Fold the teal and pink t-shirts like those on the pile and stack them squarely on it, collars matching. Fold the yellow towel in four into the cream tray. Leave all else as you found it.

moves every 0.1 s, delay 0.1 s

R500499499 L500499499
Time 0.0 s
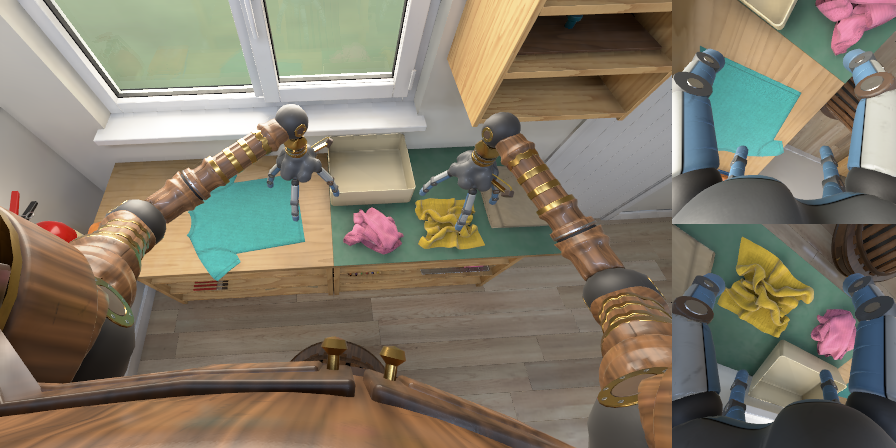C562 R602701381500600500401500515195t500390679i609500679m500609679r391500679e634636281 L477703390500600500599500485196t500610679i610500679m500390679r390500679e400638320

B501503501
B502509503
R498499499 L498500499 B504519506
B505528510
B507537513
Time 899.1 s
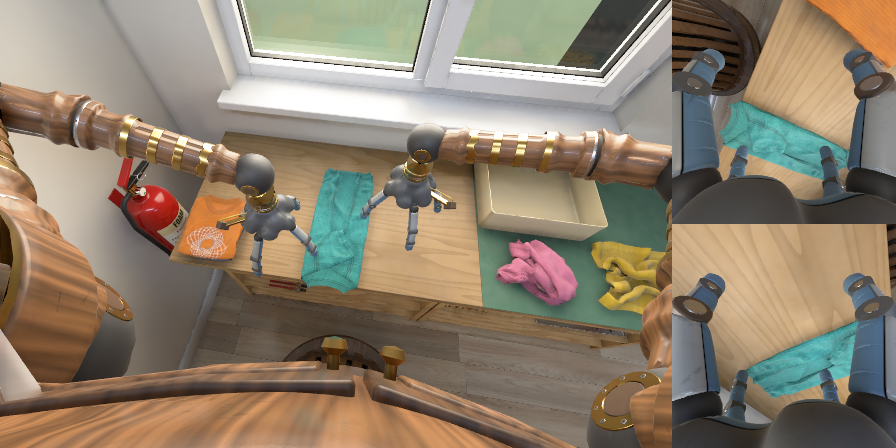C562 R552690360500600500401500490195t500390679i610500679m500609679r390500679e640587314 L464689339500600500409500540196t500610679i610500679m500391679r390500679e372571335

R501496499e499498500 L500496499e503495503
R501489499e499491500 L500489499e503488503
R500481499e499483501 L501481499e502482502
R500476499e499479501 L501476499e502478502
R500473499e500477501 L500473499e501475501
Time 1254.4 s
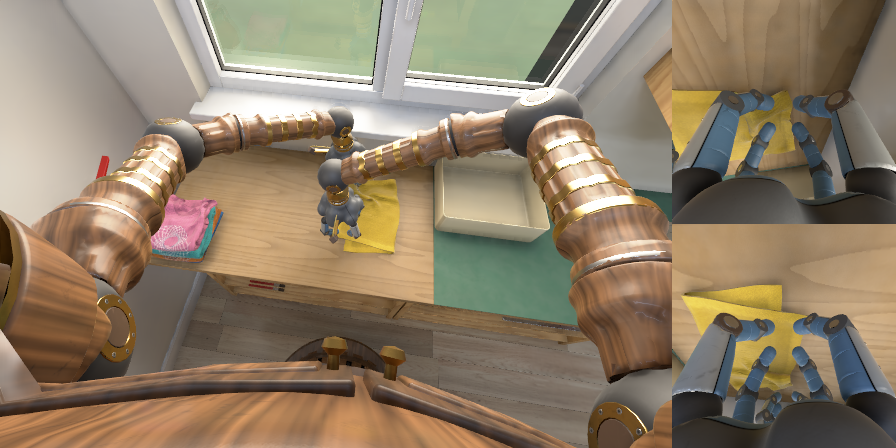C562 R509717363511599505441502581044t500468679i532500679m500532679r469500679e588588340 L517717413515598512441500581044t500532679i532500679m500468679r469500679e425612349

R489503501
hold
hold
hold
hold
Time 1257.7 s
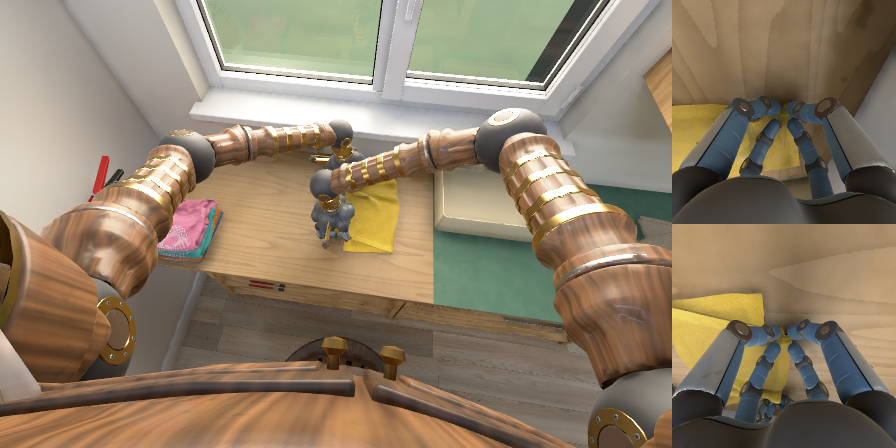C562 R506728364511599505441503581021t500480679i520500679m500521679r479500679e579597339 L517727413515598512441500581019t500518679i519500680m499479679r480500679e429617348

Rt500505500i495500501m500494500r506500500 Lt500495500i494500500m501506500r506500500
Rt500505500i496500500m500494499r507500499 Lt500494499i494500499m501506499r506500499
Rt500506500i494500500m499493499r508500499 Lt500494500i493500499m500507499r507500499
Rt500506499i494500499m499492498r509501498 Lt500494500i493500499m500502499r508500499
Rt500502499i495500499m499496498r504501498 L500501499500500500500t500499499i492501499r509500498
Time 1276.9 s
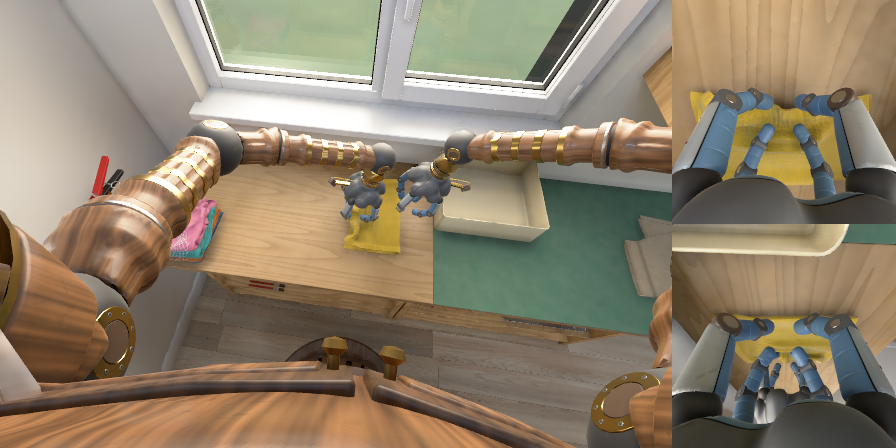C562 R563709379476597504424483438045t500467679i532500678m500532679r467500679e639579316 L522726383483598503434486574050t500535679i534500679m500465679r465500679e443614351

R487507501
R486509501 L499500499500500499500
R486511501 L499500499r500501500
R487513501e486513508 L499500498500500499500
R489513501e486512508 L498500498499500498500
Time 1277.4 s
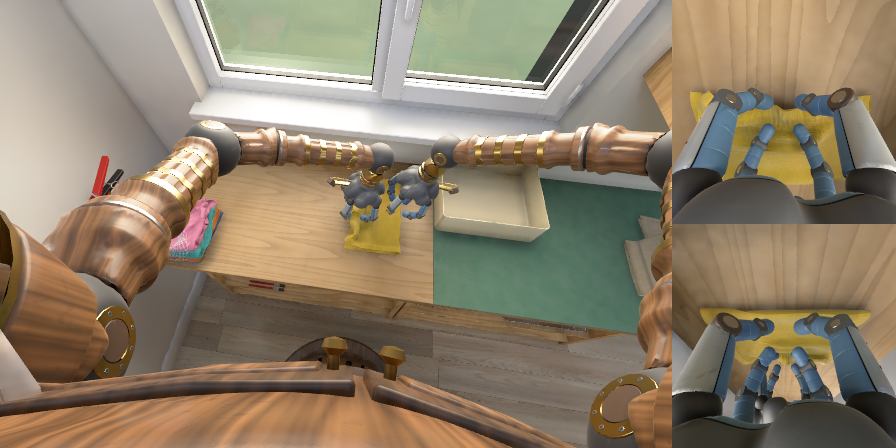C562 R557715380476597504424483438045t500467679i532500678m500532679r467500679e635584318 L522726383484599503434487574050t500535679i534500679m500465679r465500679e442615351

R491514500500500500500e488513506 L498501499
R493515500 L499501499500500498500m501499500
R495514500 L499500499500500498500
R495513499 L498500499500500498500
R497511499 Lm501499501
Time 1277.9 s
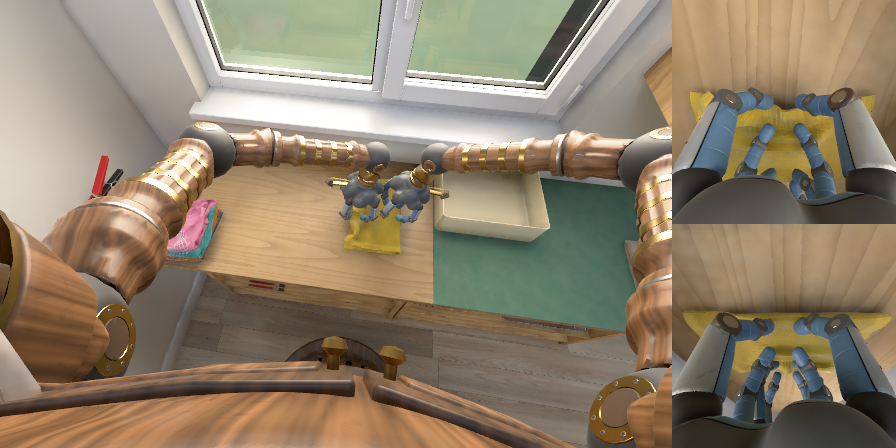C562 R553723381476597504424483438045t500468679i532500678m500532679r467500679e629591321 L522726383489599502434491574050t500535679i534500679m500465679r465501679e438615350

R499508499 L499501499500499499500r500499500
R500504499i501500501 Le503498501
Ri503500502 L499500499500500500500
Rt500498501i504500502
Rt500497501i505500502 Lr499499501
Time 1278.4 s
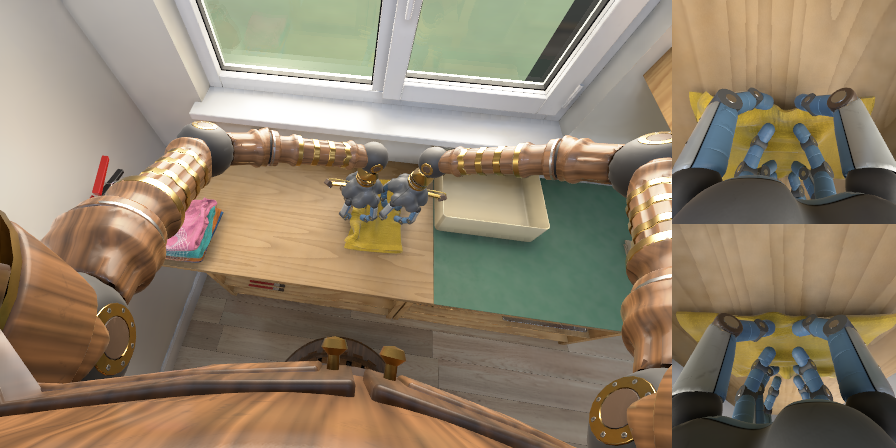C562 R553725381476597504424484438044t500469678i529500678m500532679r467500679e629592321 L522726383490599502433492574049t500535679i534500679m500466679r466500679e438615350

Ri506500502
Rt500499501i504500502m500499500r501500500 Lt500498500i500500501m500500501r500499501
R500501498t500503501i498500502m500495500r505500500 Lt500495500i496500500m500505500r505500500
R501502498t500504500i498500501 Lt500495500i495500500m500506500
R501502498500500499500t500504500i497500501m500495500r505500500 L498501499t500495500i494500500m500506500r506500500
R501501498t500504500i497500501m500495500r505500500 Lt500495500i495500500m500506500r506500500
R501501498t500503501i497500501m500495500r505500500 Lt500495500i495500500m500506500r506500500
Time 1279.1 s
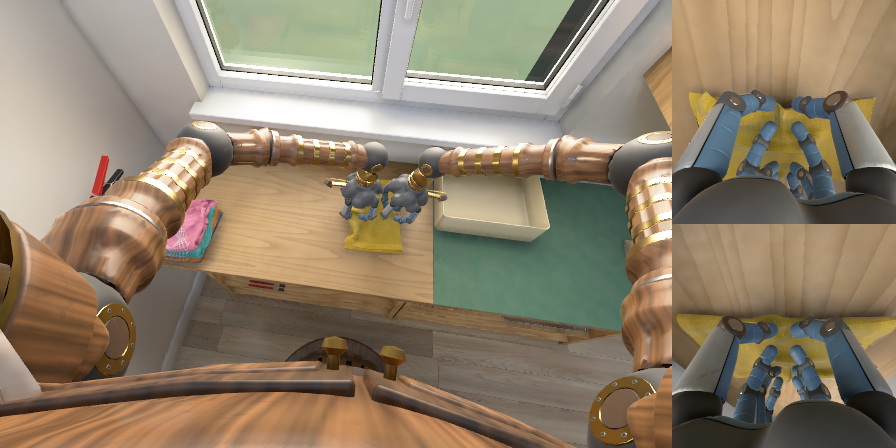C562 R553726381477597504423484438032t500475678i525501678m500526679r473500679e628592321 L522726383490599502433492574035t500527679i528500679m500472679r472501679e438615350

R501501498499500499500t500503501i496499501m500495500r505500500 Lt500495500i494500500m500506500r506499500
R501501498t500504501i496499501m500495500r505500500 Lt500494500i494500500m500506500r506499500
R501501498t500504500i496499500m500495500r505500500 L498501499t500494500i494500500m499506500r506499500
R501501498500500499500t500505500i495499500m500495500r506500500 Lt500494499i494500499m499506499r506500499
R500501498t500505500i495499500m500494500r506500500 L498501499t500494499i494500499m499507499r507500499
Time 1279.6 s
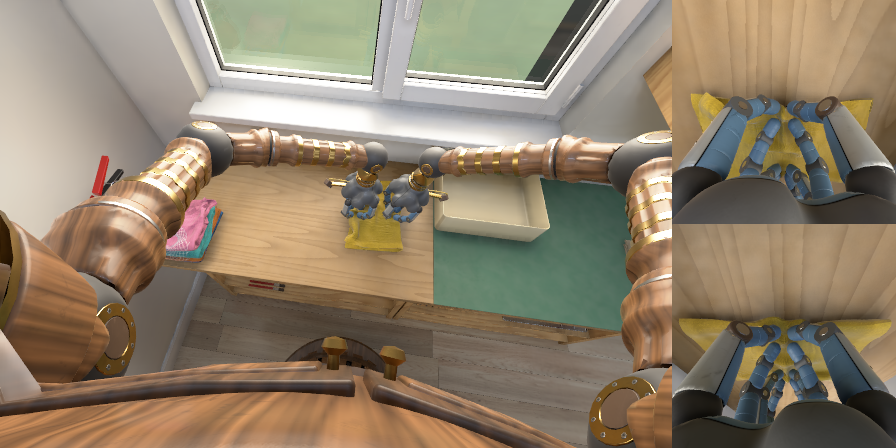C562 R555726381479598503423485438018t500482679i518502679m500519679r480500679e628592321 L521726383490599502433492574019t500519679i521501679m500480680r479501680e438615350

R500501498t500505500i495498500m500494500r506500499 Lt500495500i494499499m500506499r507499499
R500501498500500499500t500506500i495498500m500494500r507500499 Lt500495500i494499499m500506499r507499499
R501502498t500506499i494498500m500493499r507500499 Lt500494499i494499499m499507499r502499498
R501502498t500503499i494498500m500493499r508500499e496499503 L498502499t500493499i493500499m499502499r502500498
R501502498500500499500i493498499m500492499r503499498e495501503 Lt500496498i495500497m499506497r507500497
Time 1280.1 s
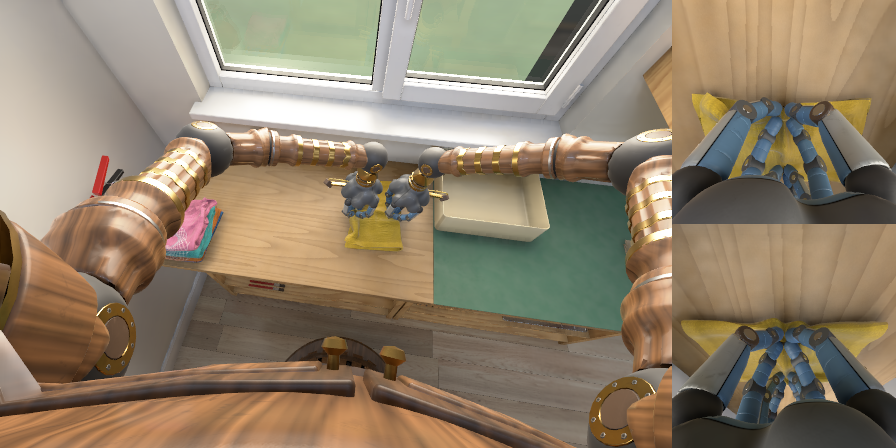C562 R555726381480598503423486438007t500486680i513503680m500513680r483501682e628591322 L521726383490599502433492574012t500514681i517500681m500483681r481500680e438615351

R501503498t500501499i498497498m500491500 Lt500486491i480500488m500521488r522500489
R501503498m500490499r503500497 L498502499t500477485i467500478m500534478r535500479
Rt500504498i492498497m501490497r509500496 L498502499t500472481i461501471m499540471r539500472
Rt500514492i477498488m502479485r523500488
Rt500523485i465498476m502468472r534500477 Li462501472
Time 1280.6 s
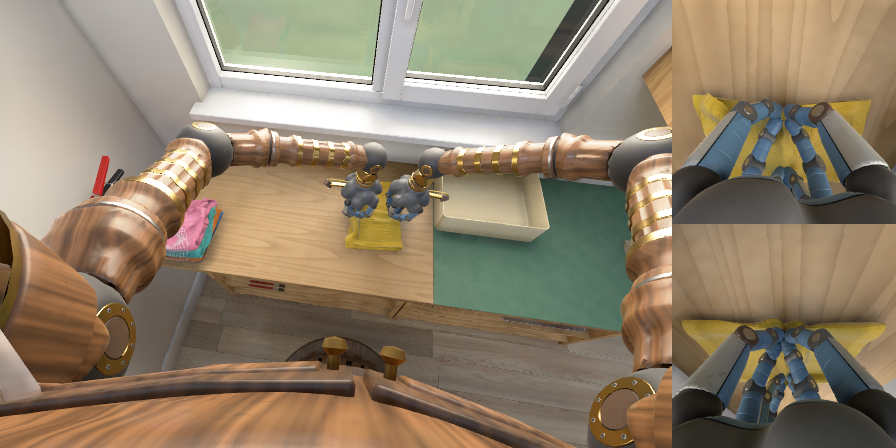C562 R555726381480598503423487438001t500487679i512502680m498507682r485499680e628591322 L521727383490599502433492574007t500512679i515499679m502486679r486501679e438615350

Rt500524483i460499469m502462466r539502470
Rt500520486m503463469
Ri462498470m503463469r538502471
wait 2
R500499498 L498499500
R500497498 L498496500
R500493499 L498493499
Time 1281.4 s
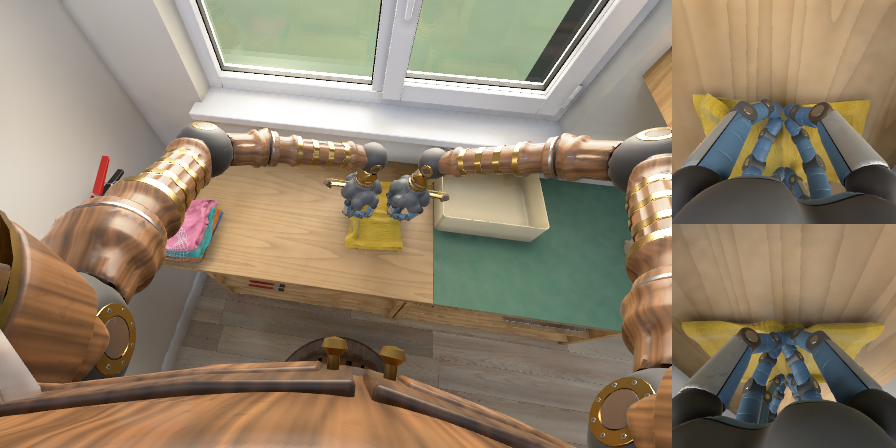C562 R556726380480598503423487438000t500494675i509503679m497507680r487498679e628591322 L521726383490599502433492574006t500512679i515499679m502487679r486501679e437615350

R500488499 L499489499m498537472
R500486499500500499500 L500486499
R499487498 L500486499
R499490499 L500490499
R499493499e497498503 L500493499
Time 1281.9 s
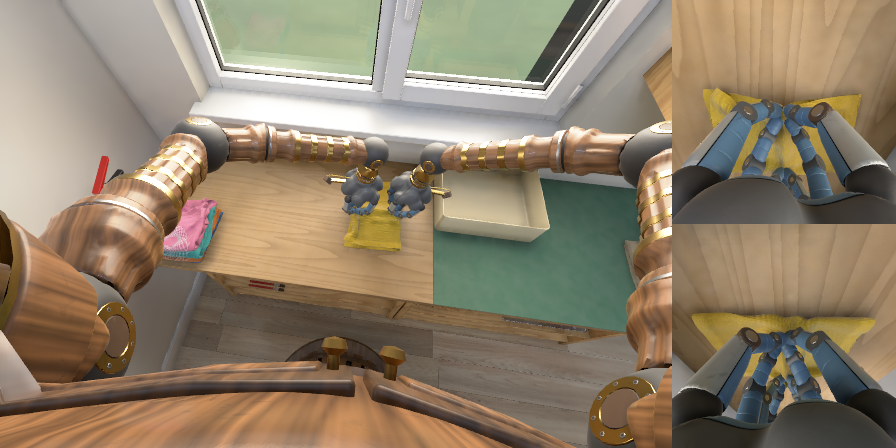C562 R556720380481598503423487438000t500494675i509503679m497507680r487498679e630586322 L521720383489599502433491574006t500512679i515499679m502487679r486501679e436612351

R499496499e497498503
hold
hold
R499499499m502463469r537502471
Rt500516488i467497474m502467473r533501475
R499499499500500499500t500504494i481496484m501482485r520501484 L499499499500500497500
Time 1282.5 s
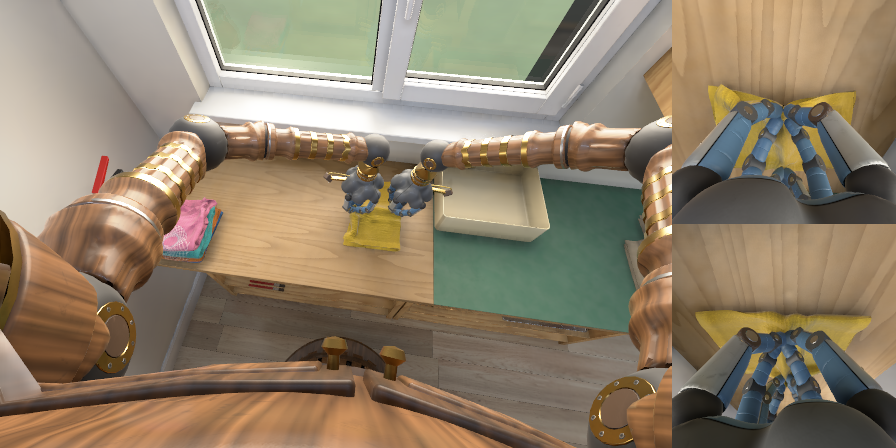C562 R556719380481598503423487438000t500494675i509503679m497507680r487498679e630585322 L521719383489599502433491574006t500512679i515499679m502487679r486501679e436612351

R500499499499500497500t500483501i512496499m501511498r493501497 L498499499499500495500
R500498499499500496500t500467505i523496500m501527501r476501500 L497500499499500494500
R499498499500500496500t500473504i529497502m501531502r474501502 L498501499499500493500
R500499499500500497500t500484502r480500503 L498500499499500494500
R501499499499500497500i511500501m501511500r492501501 L499500499499500494500
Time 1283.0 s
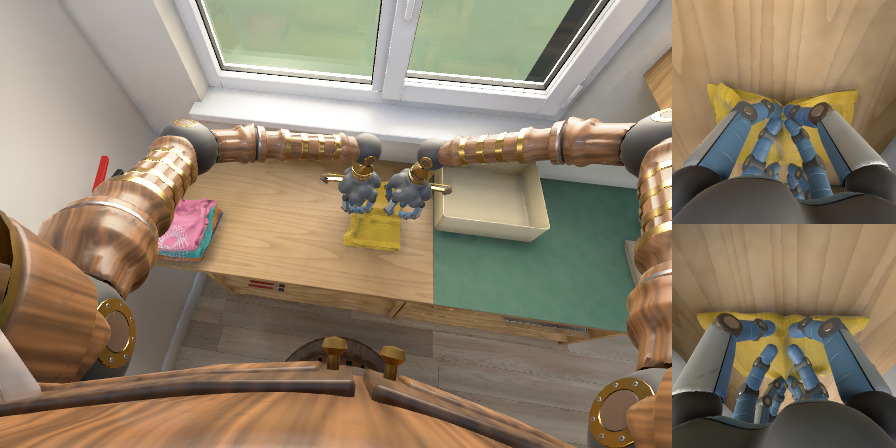C562 R556719380486599502422490438043t500465679i529499678m498528679r469498678e627583324 L521719383498600500433498574006t500512679i515499679m502487679r486501679e430614350

R501499499499500496500t500498500i503501500 L499500499499500494500
R500499499500500496500m501501500e494507502 L499500499499500494500
R499499499500500497500t500501500e498509499 L498500500499500493500
R500499498500500497500e497508500 L498500499500500493500
R500498499500500496500i499501500m501499500e494504503 L498500499500500494500
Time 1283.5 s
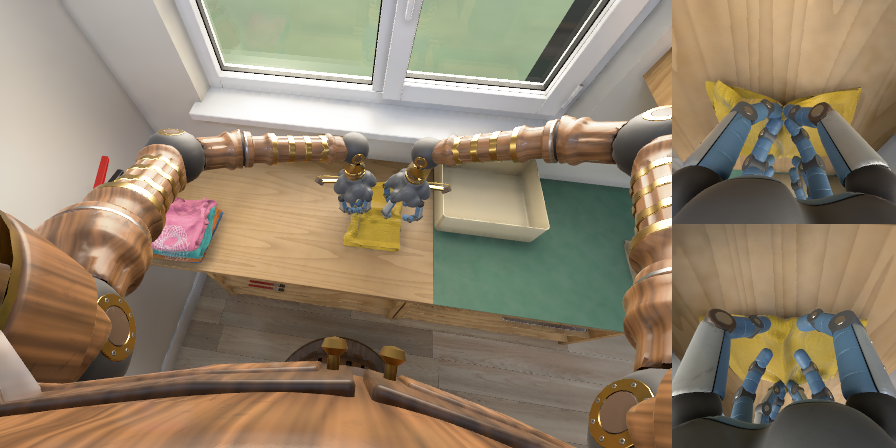C562 R557719380492600501422495438058t500461678i539499679m499539679r461499679e625584325 L521720383511599498433508574005t500512679i515499679m502487679r486501679e421617346

R500498499500500496500r501501500e491503505 L499500499499500494500
R500499499499500496500e491502505 L499501499
R500499499499500497500e491502505
R501499499499500497500e492499505 L499500499
R501498499500500497500 L499500499
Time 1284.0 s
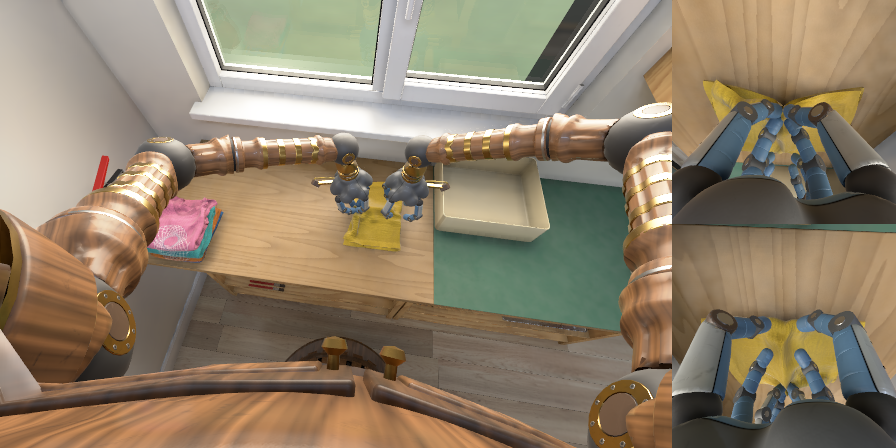C562 R558718380498600500422499438056t500462679i538500679m500538679r462500679e623584327 L521720383517599497434513574005t500512679i515499679m502487679r486501679e418619344

R500499499500500496500
R500499499500500496500
R500499499499500497500 L500500499
R501498499499500497500
L500500499
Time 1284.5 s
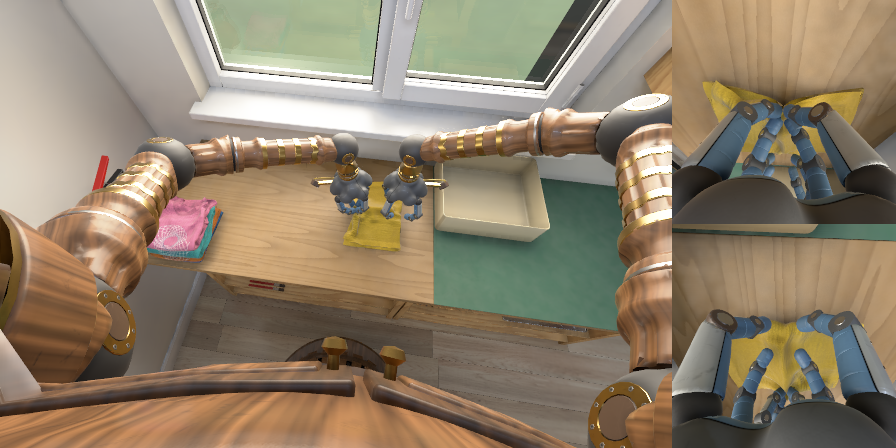C562 R558718380505600499422503438056t500462679i538500679m500538679r462500679e619582330 L521721383517599498434513574005t500512679i515499679m502487679r486501679e418619344

hold
hold
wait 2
R500502499500500499500
R501505499
R502509499500500498500 L500500499
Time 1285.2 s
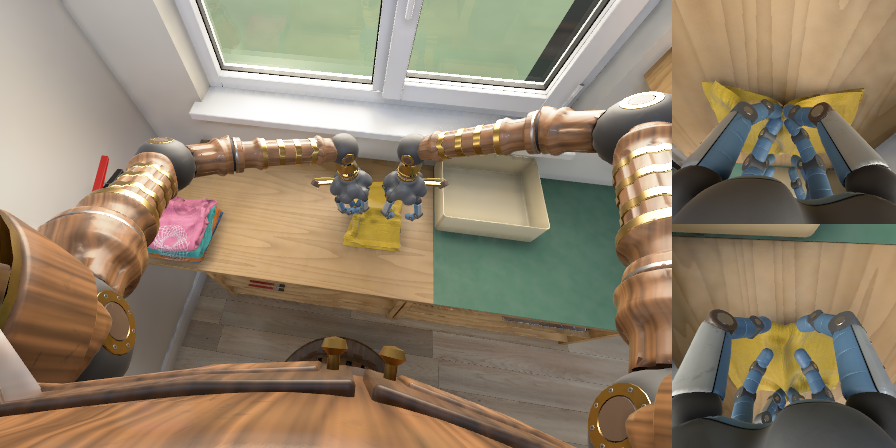C562 R558719380507600499422505438056t500462679i538500679m500538679r462500679e618583330 L521721383517599498434513574005t500512679i515499679m502487679r486501679e418619344

R504511499500500498500e496516498
R504512499500500498500e497521496 L500500499
R504512499500500498500e497519496
R502510499500500498500e494514499 L500500498
R502506499
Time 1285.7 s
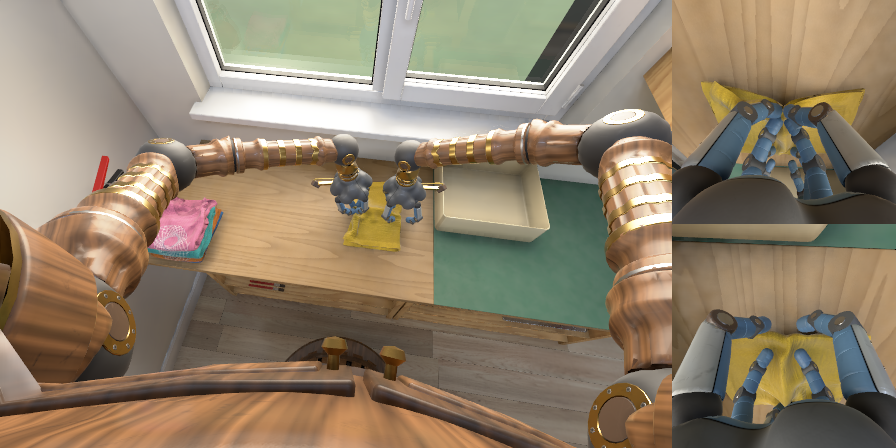C562 R560725380510599498422507438056t500462679i538500679m500538679r462500679e617590329 L521721383517599498434513574005t500512679i515499679m502487679r486501679e418619344

R501502499501500499500
hold
hold
hold
hold
L501499499
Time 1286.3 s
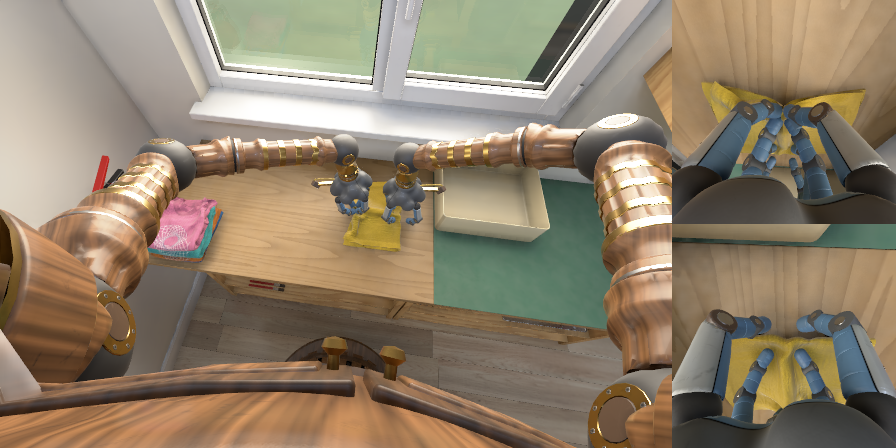C562 R561726380511599499422508438056t500462679i538500679m500538679r463500679e616591329 L521721383517599498434513574005t500512679i515499679m502487679r486501679e419619344

hold
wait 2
R500501499t500504500i495500500m500495500r504499500
R499501499
Rt500504500i495500500m500495500r504500500
R499501499t500504500i495500500m500495500r504500500
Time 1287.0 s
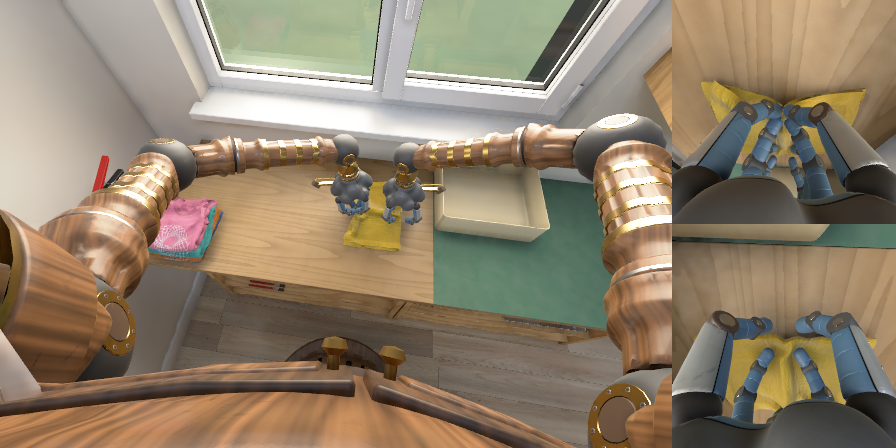C562 R561726380511599499422508438049t500465679i534500679m500534679r466499679e616591329 L522721383517599498434513574005t500512679i515499679m502487679r486501679e419619344

R498501499t500504500i495500500m500495500r504501500
R498501498t500504500i495500500m500495500r504501500
R498501498t500504500i495500500m499495500r504501500
R498501499t500504500i495500500m499495500r504501501
R498501499t500504500i495500500m499495500r504501501
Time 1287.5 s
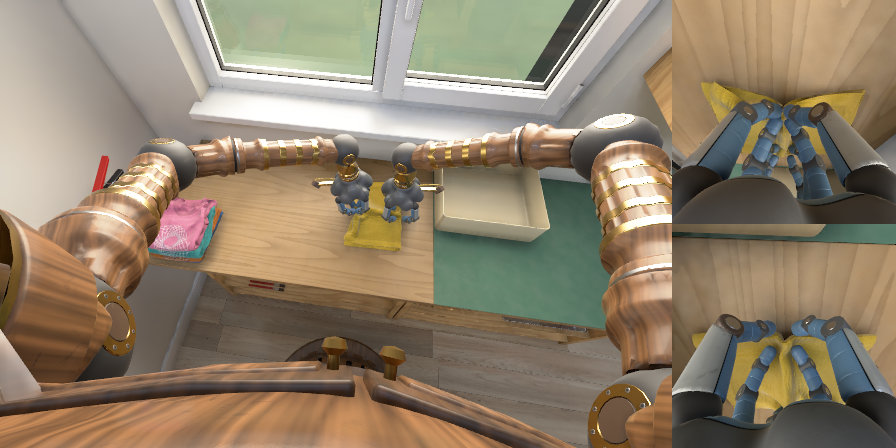C562 R559726381511599499422508438036t500472679i527500679m501528679r471499678e615592329 L521721383517599498434513574005t500512679i515499679m502487679r486501679e419619344

Rt500504500i494500500m499495500r504501500 L500499500
R499502498t500504500i494500500m499495500r505501500
R498502498t500504500i494500500m499495500r505501500 L500499499
R498501499t500504500i494500499m499494500r504501500
R498502499t500505500i493500499m499494500r505501500
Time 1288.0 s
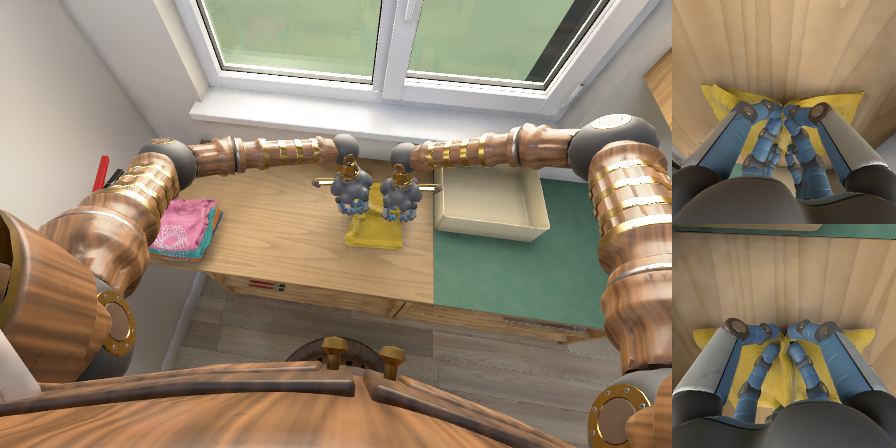C562 R558726381511599499422508438025t500477679i520500680m501522679r477499679e614592330 L522721383517599498434513574005t500512679i515499679m502487679r486501679e419619344

Rt500505500i493500499m499493499r505501500
R498502498t500505500i493501499m499498499r505502500
R498503498t500506500i492501499r506502500
R498503499t500502498i492501498r507502499
R497503498t500508496i489501494m498489495r509502495
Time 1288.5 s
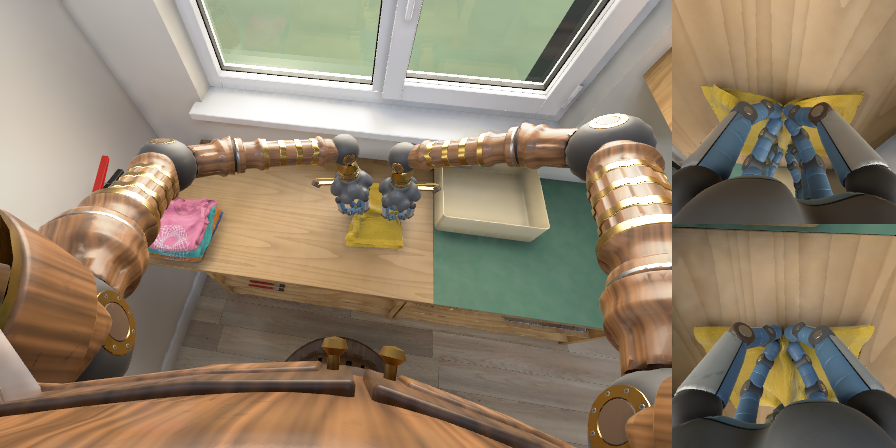C562 R558726381512599499422508438019t500481681i515499681m502520680r482498680e614592330 L522721383517599498434513574005t500512679i515499679m502487679r486501679e419619344

Rt500518490i475501484m498474486r523502486
R498503498t500527484i464501473m498462476r534502476
Rt500528482i461501470m498460472r537501473
Rr536501473
hold
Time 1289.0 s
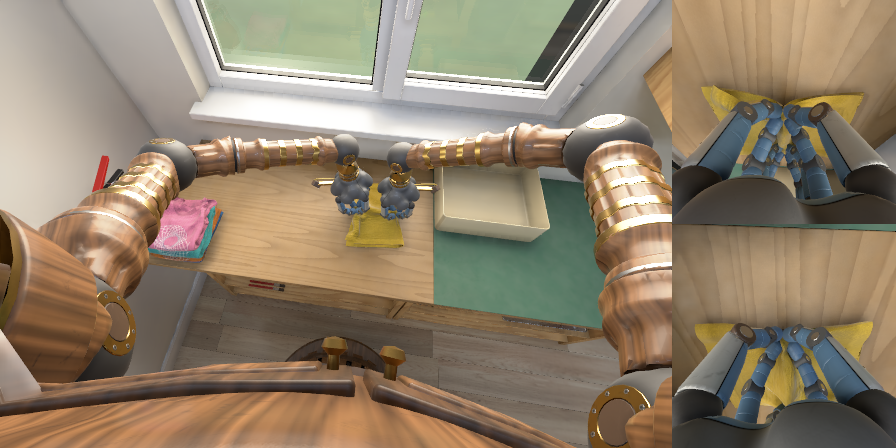C562 R557727381512599499422508438014t500484679i512498680m502517679r485499679e613592330 L522721383517599498434513574005t500512679i515499679m502487679r486501679e419619344

Rm498462473
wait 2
R499498497500500501500 L500498499
R500493497500500502500 L500497499
R500488498500500503500 L500494498501500501500
R500483499501500504500 L501492498501500502500
R501479499501500505500e513489496 L501489498501500502500e505491507
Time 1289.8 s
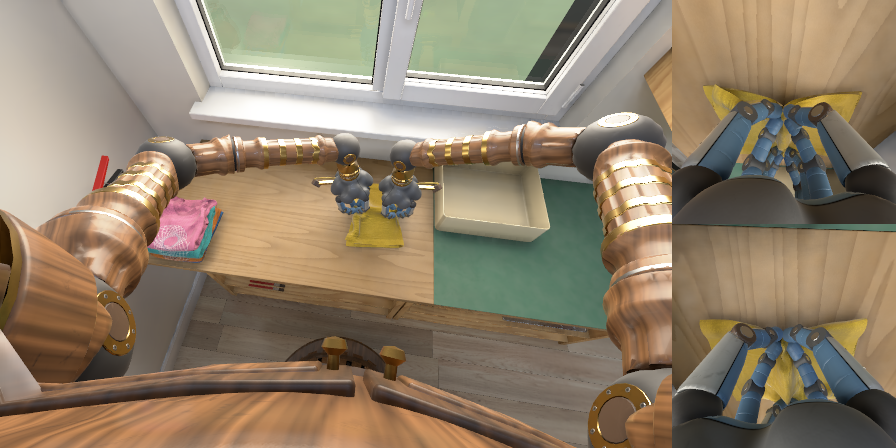C562 R557722381508600499421506438014t500484679i512499680m502517679r485499679e618590328 L522719383515599498434512574005t500512679i515499679m502487679r486501679e419618344

R501477499501500505500e513488496 L501487498501500502500
R501477499500500504500e512488496 L500484498501500502500
R500478499500500504500 L500481499500500502500
R500478499500500503500 L500478500500500503500
R500478499500499503500 L500476499
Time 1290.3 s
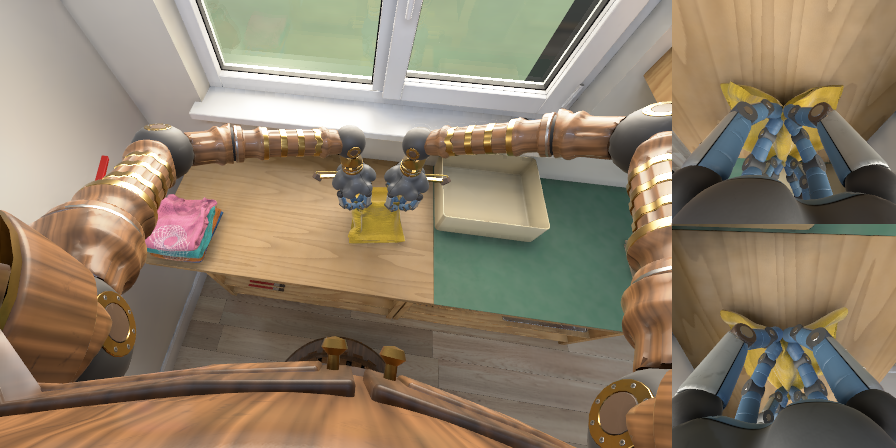C562 R557710381500600500421500438014t500484679i512499680m502517679r485499679e625582326 L522710383511599500433508574005t500512679i515499679m502487679r486501679e419612348

R501478499500499503500 L500476498500500502500
R500477499500500503500 L500477498500500502500
R500477499500500503500e506489498 L500477499500500502500
R500478499 L500477499500500502500
R501478499500499501500 L501478498500499502500
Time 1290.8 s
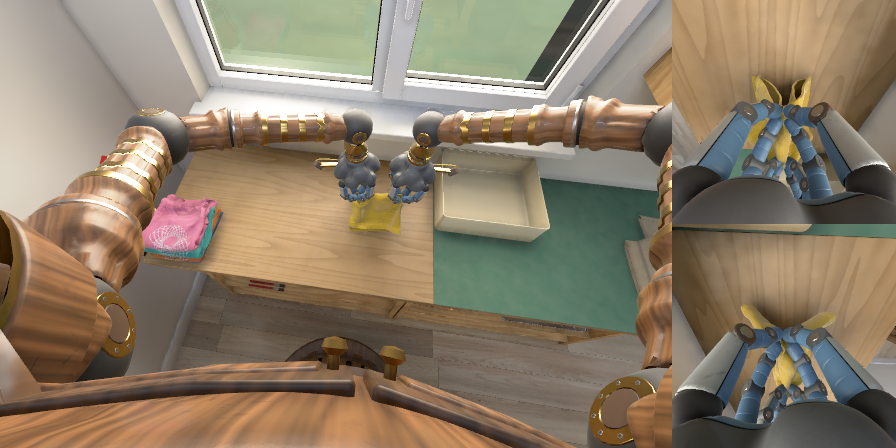C562 R557699381495600501422497438013t500484679i512499680m501518679r485499679e630577324 L522699383508600500433505574005t500512679i515499679m502487679r486501679e419607351

R501477499500499502500 L501478498e505486507
R501478499500499502500 L502478498500499501500
R501478499500498501500 L502478498500499501500
R502478500500497500500 L502478498499497501500
R503479501500495500500e500488501 L502478498499495501500
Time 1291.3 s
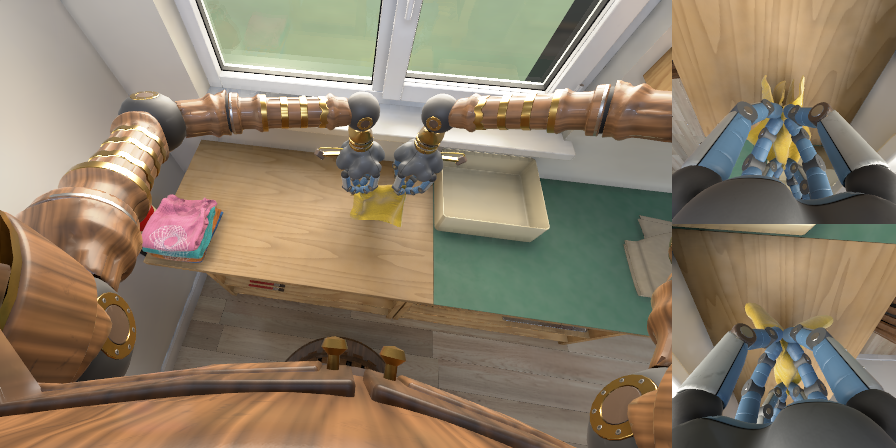C562 R558687381493600501423495436013t500484679i512499679m501518679r485499679e634570321 L522687382505600500431504572005t500512679i515499679m502487679r486501679e419600353

R503479502499494500500 L503479498500495500500
R503478503499495500500 L504479498500495500500
R504479504500495500500 L505479498500494500500
R505479505500494500500 L506479498500494500500
R506479505500494500500e501491500 L506480498500495500500
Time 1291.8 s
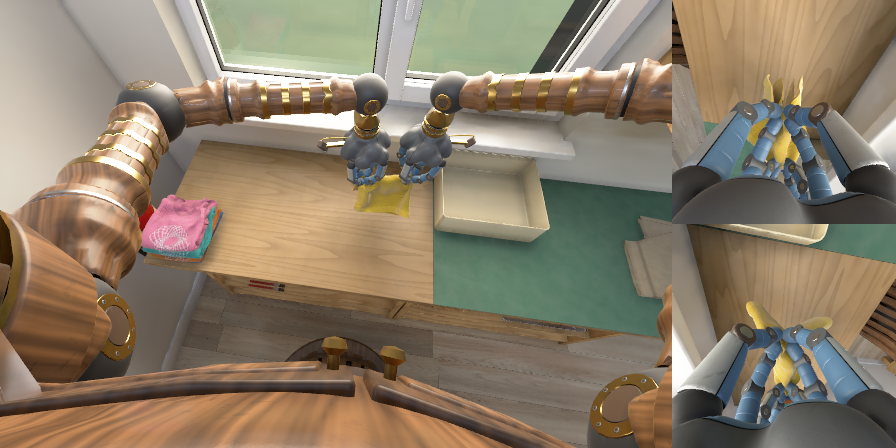C562 R560674383493600499431495428013t500484679i511499679m501518679r485499679e636562320 L525674381505600501423503564005t500512679i515499679m503487679r487501679e421595356

R506480505500495500500e500490500 L507480498500495500500e505495503
R506481506500495500500e500492500 L507481498500495500500e508492505
R505483506500495500500e500495500 L506483498500496500500e508491505
R504486505500496500500e499497501 L505486498500497500500e508492504
R503490503e499500501 L503491497500497500500
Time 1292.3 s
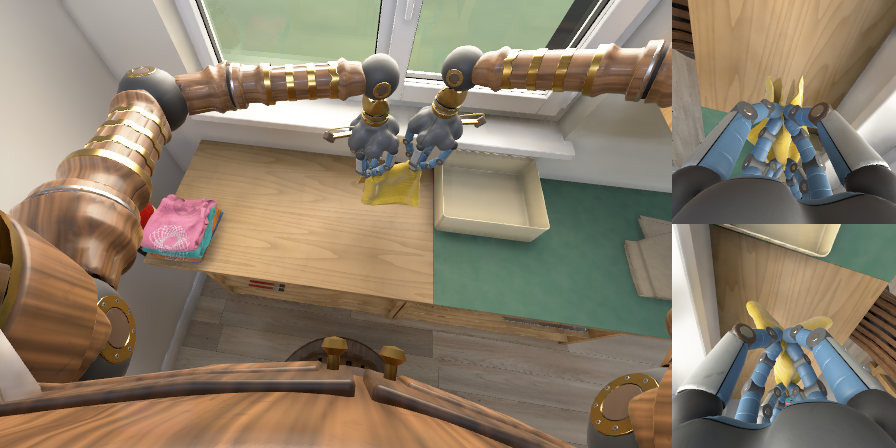C562 R563666387493600499438495422013t500484679i511499679m501517679r485499679e637557319 L529665381505600501418503558005t500512679i515499679m503487679r487501679e423591357

R502494501500499500500e499502501 L501494498
Re498503502
hold
hold
hold
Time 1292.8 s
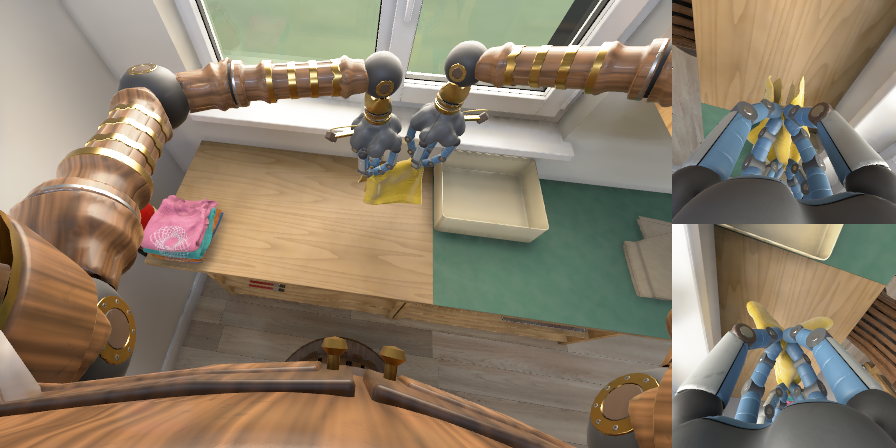C562 R564665387493600498439494421013t500484679i511499679m501517679r485499679e638557319 L530665381505600501417503556005t500512679i515499679m503487679r487501679e424590358

hold
R499499499
hold
hold
hold
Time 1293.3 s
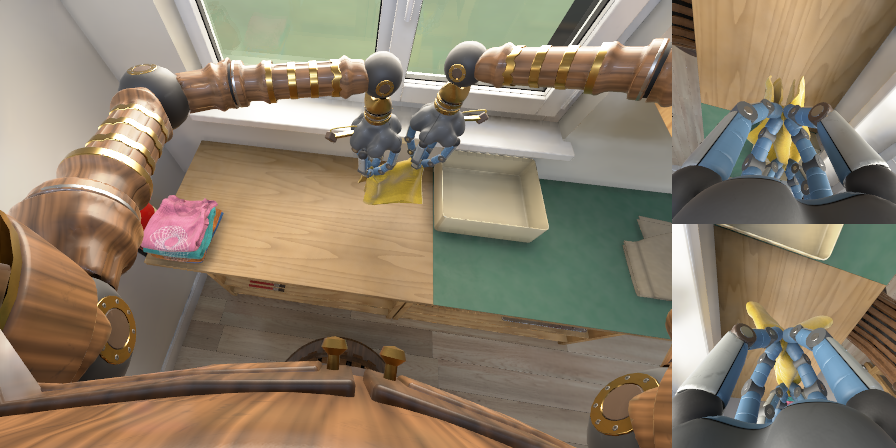C562 R564665388493600498439495421013t500484679i511499679m501517679r485499679e638557319 L530665381505600501417503556005t500512679i515499679m503487679r487501679e424590358

hold
hold
hold
hold
hold
hold
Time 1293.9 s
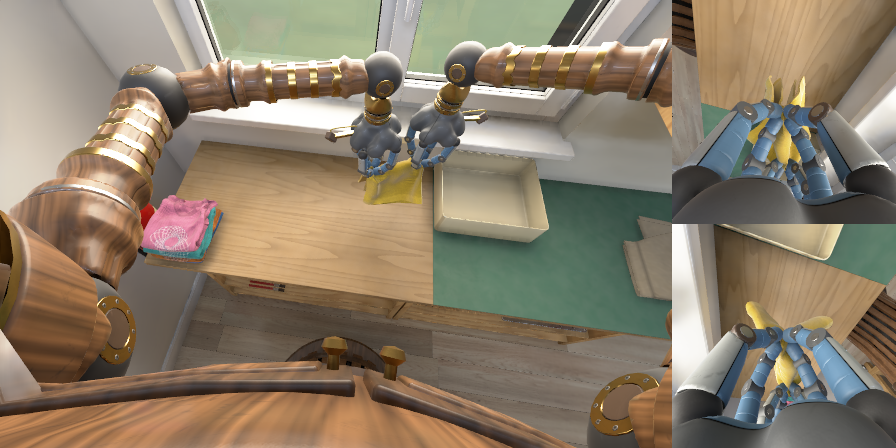C562 R564665387493600498439495421013t500484679i511499679m501517679r485499679e638557319 L530665381505600501417503556005t500512679i515499679m503488679r487501679e424590358

hold
B500499498
B501493488
B502484472
B503475456
B504468444
Lr536499473 B504463437
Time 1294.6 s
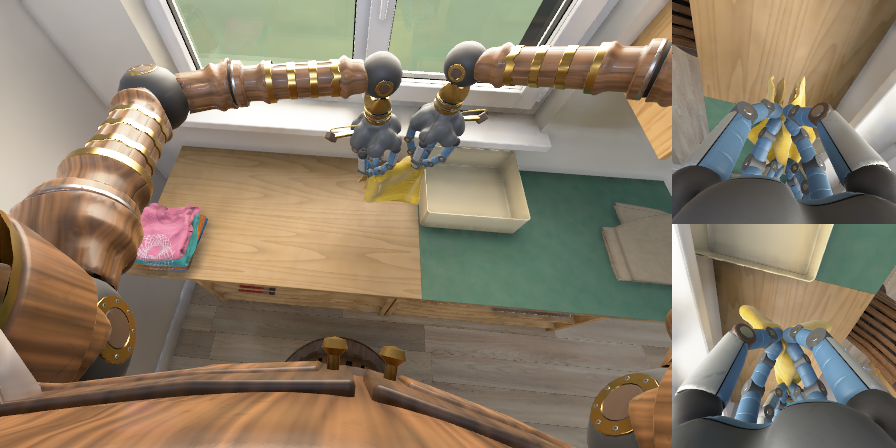C562 R566665387494600498439495421013t500485679i511499679m501517679r485499679e641557318 L531664381506600501417504556005t500512679i515499679m503487679r487501679e427590357

L502499498 B504462436
B504465440
B503471448
B502479461
B501489478
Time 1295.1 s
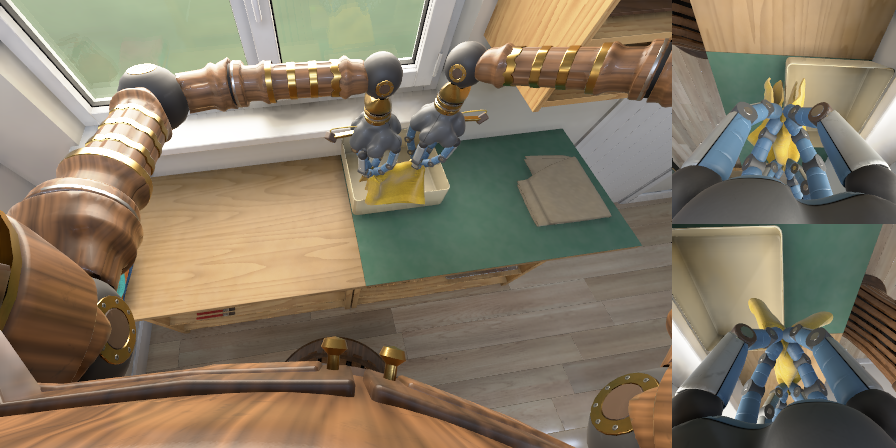C562 R563665387492600499439494421012t500485679i511498679m501517679r485500679e637557317 L528665380504600501417503556005t500512679i515498679m502487679r487501679e423590358

hold
hold
hold
hold
hold
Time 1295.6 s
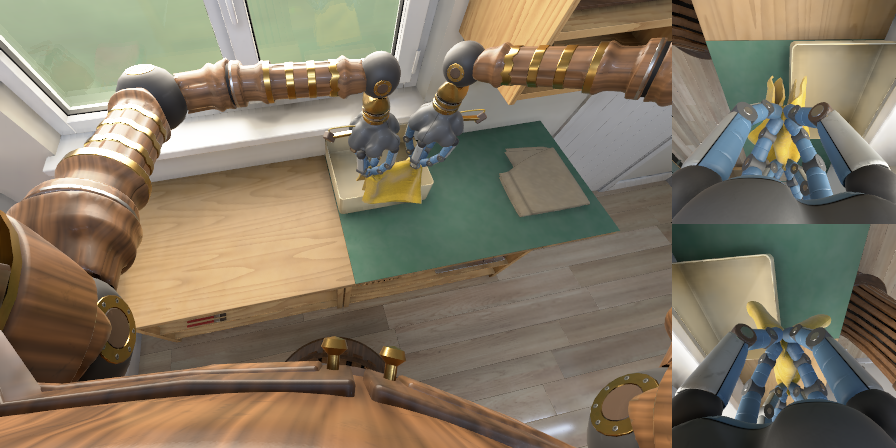C562 R564665388493600498439495421012t500485679i511498679m501517679r485500679e639557318 L530665381505600501417504556005t500512679i515498679m502487679r487501679e425590358

hold
hold
hold
hold
R498499499
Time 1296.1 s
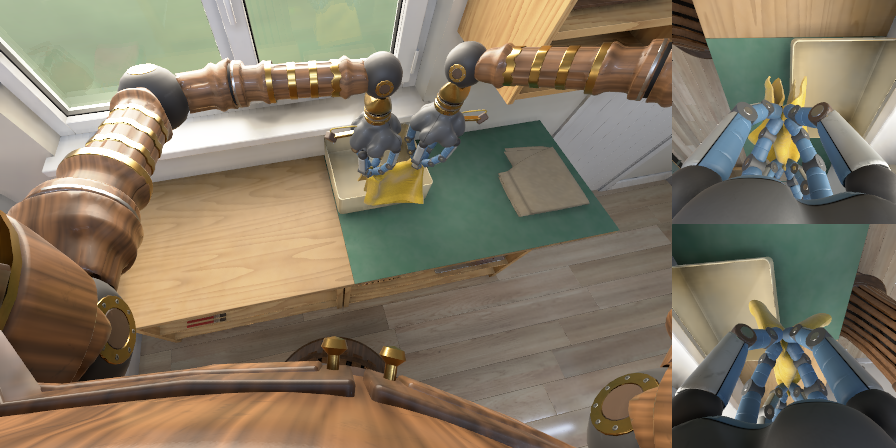C562 R564665388493600499439494421012t500485679i511498679m501517679r485500679e637557319 L529665381505600501417503556005t500512679i515498679m502487679r487501679e423590358

hold
hold
hold
R500501494 L501501494
R501503489 L501504489
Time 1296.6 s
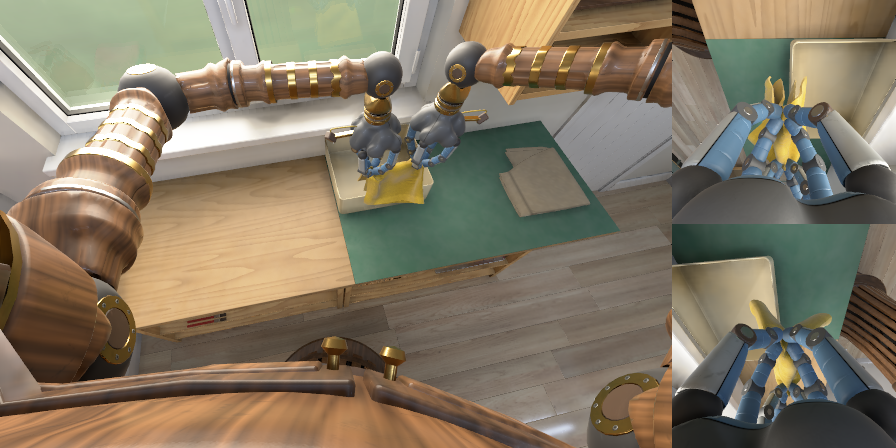C562 R564665387493600498439495421012t500485679i511498679m501517679r485500679e638557319 L529665381505600501417503556005t500512679i515498679m502487679r487501679e424590358

R502506486 L502507485
R503509483 L503509484
R503512482 L503512483
R503514483e504507497 L503515482
R503515485e501507499 L503516485
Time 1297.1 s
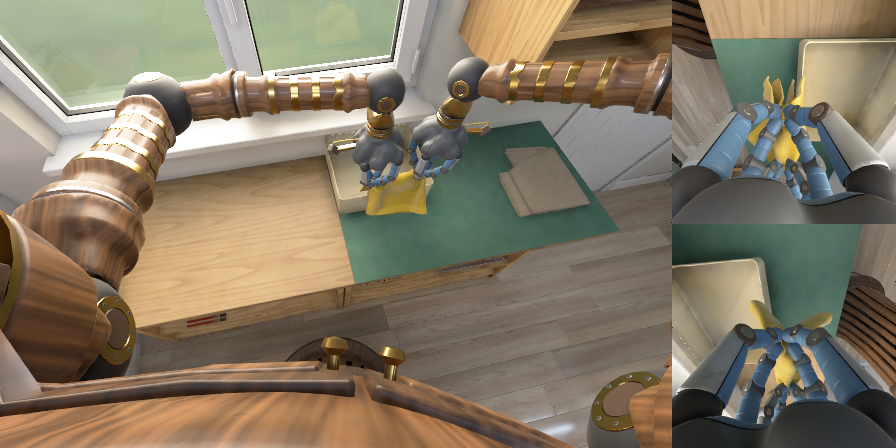C562 R566669380493600499439495421012t500485679i511498679m501517679r485500679e642559315 L531669374505600501417503556005t500512679i515498679m502487679r487501679e425594357

R502516488 L503517488500500499500
R502520489 L502521489
R502522491 L502522491
R502524492 L502523491e506510497
R502522494 L502522494
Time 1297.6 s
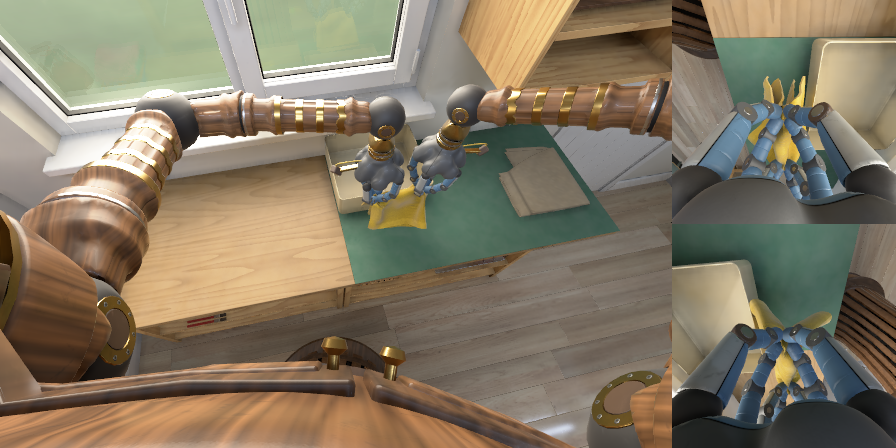C562 R568682374493600498439494421012t500485679i511498679m501517679r485500679e644566313 L533682367505600501417504556005t500512679i515498679m502487679r487501679e426602354

R501517498e495511504 L501518499
R500513504 L499513504
R497509514 L496509514
R494507521 L494508522
R494506524 L494506524
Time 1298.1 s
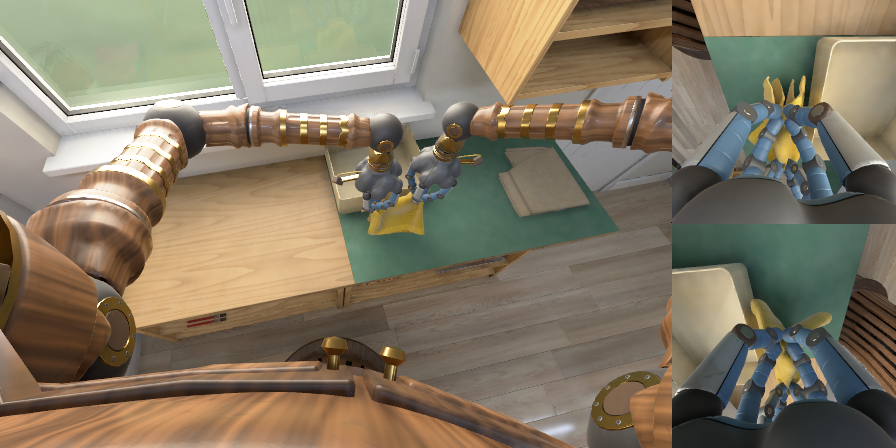C562 R568690377493600498439494421012t500485679i511498679m501517679r485500679e640572317 L533691371505600501417504556005t500512679i515498679m502487679r487501679e427605354

R494504524 L495504523
R494503522e482507514 L495502523e504496503
R494502521 L494501522e504495503
R495501522 L494501521
R495501522 L495502521
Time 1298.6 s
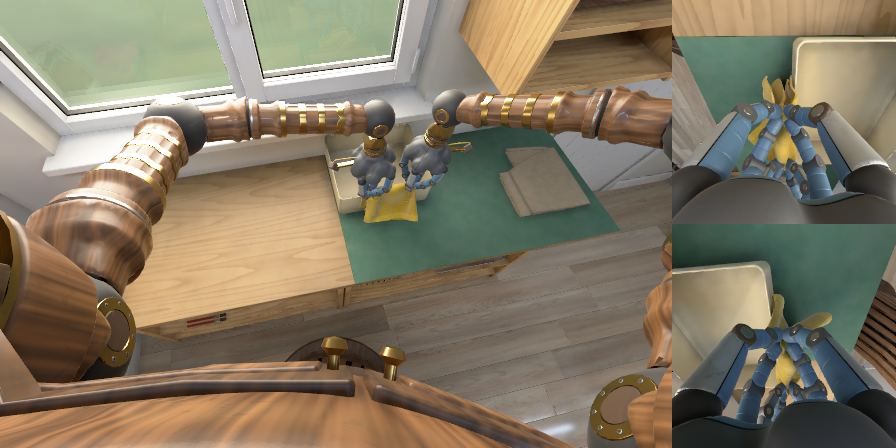C562 R565693390493600498439494421012t500485679i511498679m501517679r485500679e632575322 L531693384505600501417504556005t500512679i515498679m502487679r487501679e428603354

R495503521 L495504521
R495505519502500500500 L495505520501500500500
R495506518 L495506518502500500500
R496508518503500500500e483509509 L496508517503500500500
R496511517504500500500 L496511517503500501500
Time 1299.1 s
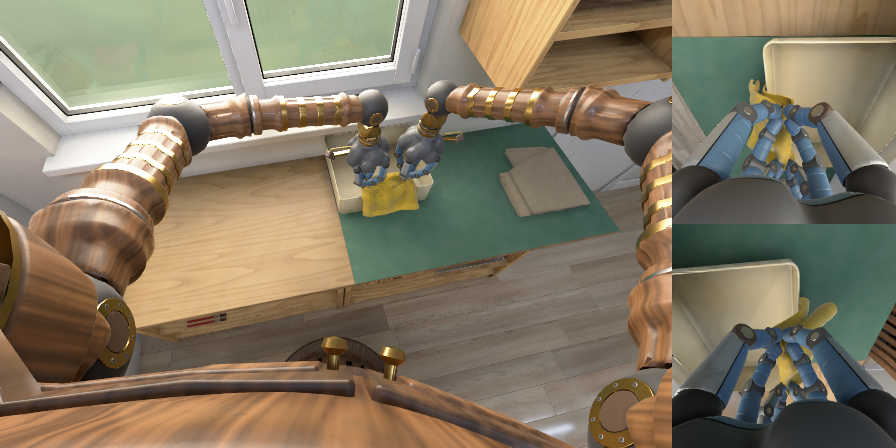C562 R563696401493600499439495421012t500485679i511498679m501517679r485500679e625580326 L528696394505600502417503556005t500512679i515498679m502487679r487501679e430604354

R496513517504500500500 L496513517503500501500
R496513515503500500500 L496514515503500500500e509501501
R497513513503500500500 L497513513503500500500e508502500
R497511510 L497510510
R498507506502501500500 L498508506502500500500
